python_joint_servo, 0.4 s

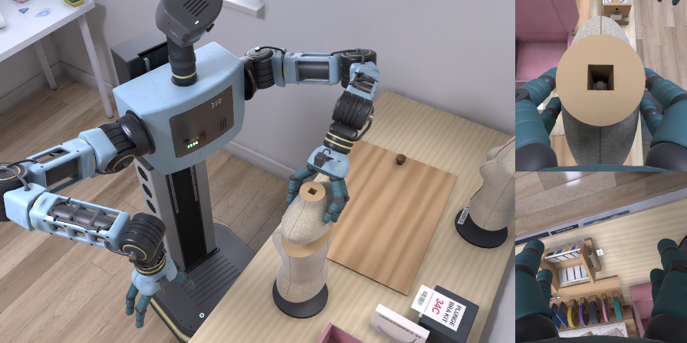R joints -23 111 31 113 110 -89 -57, 409 -347 1052, 0 0 -100, 0 100 0, 112, tips 19 -66 131, 19 66 131, -19 66 131, -19 -66 131. L joints 103 34 -79 91 112 -70 74, 508 -6 1170, 15 -61 -78, -97 -24 0, 72, tips 19 43 131, 19 -45 131, -19 -52 132, -19 50 131. Torso joints 691. Base. Camera 924 -525 1996, -51 45 -74, 66 75 0
right.servo_j([-0.403, 1.932, 0.549, 1.977, 1.921, -1.546, -1.000])
right.gripper.move(0.112)
right.move_thumb(0.019, -0.066, 0.131)
right.move_index(0.019, 0.066, 0.131)
right.move_middle(-0.019, 0.066, 0.131)
right.move_ring(-0.019, -0.066, 0.131)
left.servo_j([1.802, 0.593, -1.371, 1.595, 1.959, -1.227, 1.300])
left.gripper.move(0.072)
left.move_thumb(0.019, 0.043, 0.131)
left.move_index(0.019, -0.045, 0.131)
left.move_middle(-0.019, -0.052, 0.132)
left.move_ring(-0.019, 0.050, 0.131)
torso.move(0.691)
base.move(0.000, 0.000, 0.000)

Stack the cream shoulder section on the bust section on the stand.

right.servo_j([-0.403, 1.931, 0.548, 1.978, 1.920, -1.546, -1.000])
left.servo_j([1.737, 0.634, -1.427, 1.674, 1.910, -1.132, 1.294])
left.gripper.move(0.057)
left.move_thumb(0.019, 0.016, 0.127)
left.move_index(0.019, -0.002, 0.121)
left.move_middle(-0.018, -0.009, 0.127)
left.move_ring(-0.018, 0.007, 0.125)
